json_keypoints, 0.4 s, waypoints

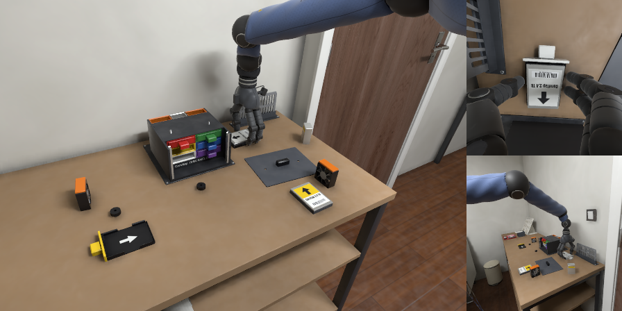R 990 -276 826, -2 1 -100, -100 -2 2, 78, tips 0 -49 176, 15 51 178, -15 51 178. Base. Camera 187 274 1388, 70 -44 -56, -51 -86 4
{"arm": {"points": [991.6, -276.4, 946.3, 1038.5, -274.8, 825.5, 940.7, -276.6, 827.1], "thumb": [0.0, -49.4, 175.8], "index": [15.2, 50.9, 178.1], "middle": [-15.2, 51.0, 177.9]}, "base": [0.0, 0.0, 0.000]}

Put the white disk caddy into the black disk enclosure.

{"arm": {"points": [990.7, -304.3, 939.7, 1041.9, -302.5, 818.8, 935.6, -304.6, 820.6], "thumb": [0.0, -55.1, 176.7], "index": [15.2, 53.2, 178.1], "middle": [-15.2, 53.3, 177.9]}, "base": [0.1, 0.1, 0.000]}
